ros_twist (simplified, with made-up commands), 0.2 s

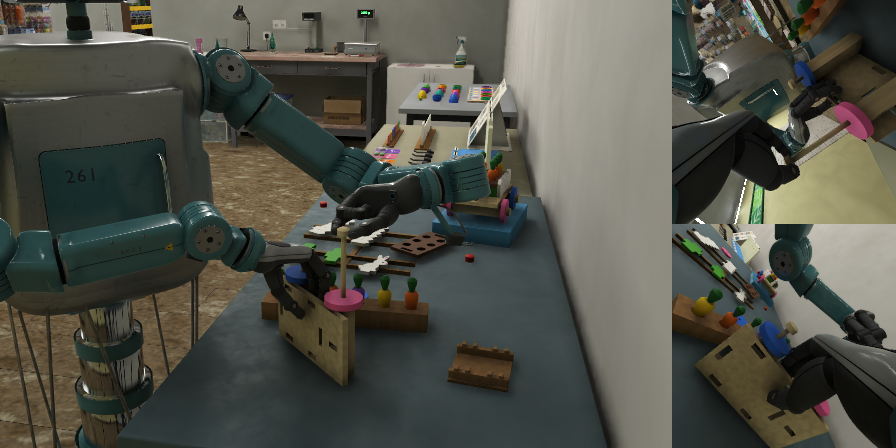R 380 219 948, 16 32 -93, -7 95 31, 19, tips 15 29 125, 24 63 125, 7 63 125. L 441 249 1083, 38 -91 -20, 92 38 0, 6, tips 15 -32 124, 16 -60 125, 7 -45 63. Base. Camera 1198 -275 1403, -79 53 -32, 56 83 0

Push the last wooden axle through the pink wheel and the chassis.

right_twist: {linear: {x: 0.000, y: 0.000, z: 0.000}, angular: {x: 0.00, y: 0.00, z: 0.00}}
right_gripper: {position: 0.019}
right_thumb: {thumb_x: 0.000, thumb_y: 0.000, thumb_z: 0.000}
right_index: {index_x: 0.000, index_y: 0.000, index_z: 0.000}
right_middle: {middle_x: 0.000, middle_y: 0.000, middle_z: 0.000}
left_twist: {linear: {x: -0.001, y: 0.000, z: -0.090}, angular: {x: 0.00, y: 0.00, z: 0.00}}
left_gripper: {position: 0.000}
left_thumb: {thumb_x: 0.000, thumb_y: 0.000, thumb_z: 0.000}
left_index: {index_x: 0.000, index_y: 0.000, index_z: 0.000}
left_middle: {middle_x: 0.000, middle_y: 0.000, middle_z: 0.000}
cmd_vel: {linear: {x: 0.000, y: 0.000}, angular: {z: 0.00}}
